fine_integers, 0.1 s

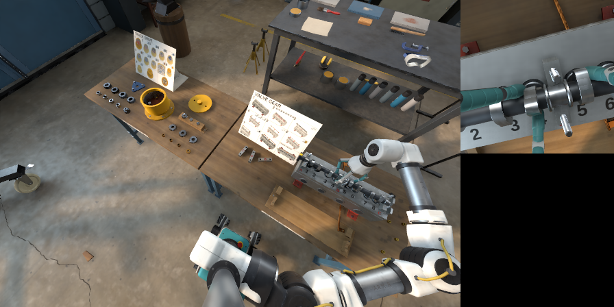R 597 -340 163, -2 -1 -100, -77 -64 2, 59, tips 0 -22 198, 57 35 200, -16 11 200. Base. Camera 99 16 1009, 39 21 -90, 46 -89 -1
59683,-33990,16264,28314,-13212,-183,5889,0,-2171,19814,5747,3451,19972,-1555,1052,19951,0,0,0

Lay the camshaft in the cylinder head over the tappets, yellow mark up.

59624,-33970,16310,28343,-13213,-171,4440,0,1228,18414,847,451,19272,2644,-1548,17551,9,-1,-1
